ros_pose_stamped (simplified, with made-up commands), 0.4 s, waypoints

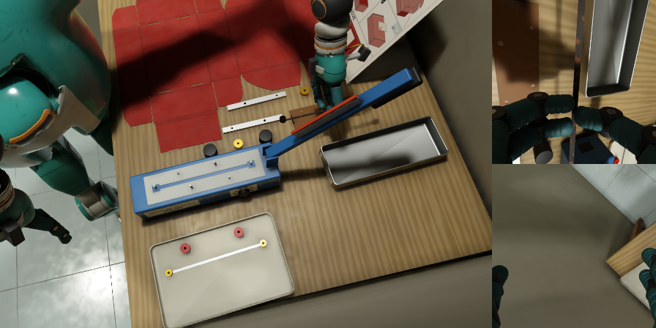R 391 -91 285, 20 -43 -88, -27 84 -48, 126, tips 0 -75 146, 12 74 147, -12 74 147. L 412 518 99, 39 -17 -91, 85 -31 42, 0, tips 0 9 129, 12 -7 130, -12 -8 130. Base. Camera 643 172 829, -30 17 -94, 58 81 -5
right_pose: {position: {x: 0.3913, y: -0.0906, z: 0.2849}, orientation: {x: -0.160, y: 0.956, z: -0.238, w: 0.067}}
right_gripper: {position: 0.1261}
right_thumb: {thumb_x: 0.0000, thumb_y: -0.0749, thumb_z: 0.1456}
right_index: {index_x: 0.0115, index_y: 0.0736, index_z: 0.1467}
right_middle: {middle_x: -0.0115, middle_y: 0.0736, middle_z: 0.1467}
left_pose: {position: {x: 0.4121, y: 0.5185, z: 0.0986}, orientation: {x: 0.802, y: 0.556, z: 0.113, w: 0.186}}
left_gripper: {position: 0.0000}
left_thumb: {thumb_x: 0.0000, thumb_y: 0.0090, thumb_z: 0.1294}
left_index: {index_x: 0.0115, index_y: -0.0075, index_z: 0.1304}
left_middle: {middle_x: -0.0115, middle_y: -0.0077, middle_z: 0.1299}
base: {forward: 0.0000, left: 0.0000, turn_left: 0.000}

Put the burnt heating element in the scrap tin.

right_pose: {position: {x: 0.3914, y: -0.0907, z: 0.2848}, orientation: {x: -0.160, y: 0.956, z: -0.238, w: 0.067}}
left_pose: {position: {x: 0.5311, y: 0.5877, z: 0.0665}, orientation: {x: 0.799, y: 0.557, z: 0.119, w: 0.191}}
left_thumb: {thumb_x: 0.0000, thumb_y: 0.0064, thumb_z: 0.1278}
left_index: {index_x: 0.0115, index_y: -0.0054, index_z: 0.1289}
left_middle: {middle_x: -0.0115, middle_y: -0.0067, middle_z: 0.1296}
base: {forward: -0.0001, left: 0.0000, turn_left: 0.000}
